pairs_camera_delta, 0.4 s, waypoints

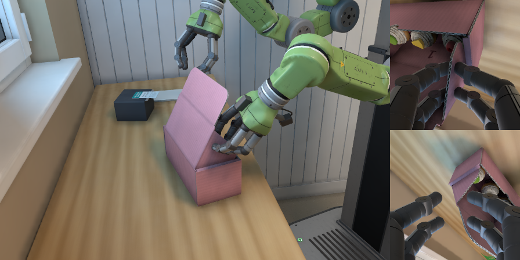R -9 -170 947, -32 93 15, 90 35 -25, 30, tips 19 -23 147, 18 23 147, -18 23 147, -18 -23 147. L 60 35 767, -56 63 54, 16 72 -68, 0, tips 18 5 145, 18 -8 147, -18 -8 147, -18 6 145. Base. Camera 1326, -6 -88 -46

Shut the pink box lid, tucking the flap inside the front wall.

R: position x=+17 y=-23 z=-65 rotation rx=+15.3 ry=-28.0 rz=+7.0 grip=+1 thumb thumb_x=+0 thumb_y=-1 thumb_z=+0 index index_x=+0 index_y=+0 index_z=+0 middle middle_x=+0 middle_y=+0 middle_z=+0 ring ring_x=+0 ring_y=+0 ring_z=+0 | L: position x=+0 y=+0 z=+0 rotation rx=+0.3 ry=-0.1 rz=+0.3 thumb thumb_x=+0 thumb_y=-15 thumb_z=-7 index index_x=+0 index_y=+31 index_z=-20 middle middle_x=+0 middle_y=+32 middle_z=-21 ring ring_x=+0 ring_y=-21 ring_z=-11 | base forward=+0 left=+0 turn_left=+0.0
